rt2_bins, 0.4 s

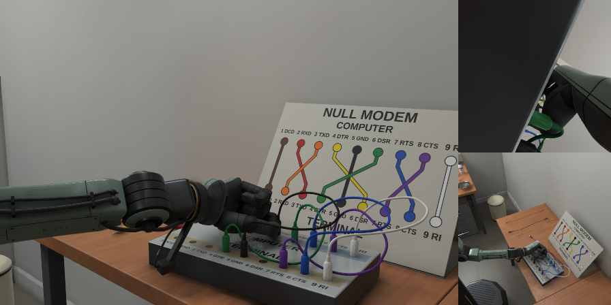R 270 -619 69, -17 -95 -27, 98 -18 3, 0, tips 23 42 128, 25 68 131, 8 54 76, -14 51 67. Base. Camera -465 -399 326, 97 -17 -17, -17 -99 0

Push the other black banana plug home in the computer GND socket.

0 128 128 128 128 128 128 237 129 123 128 127 133 127 128 128 128 128 128 128 128 128 128
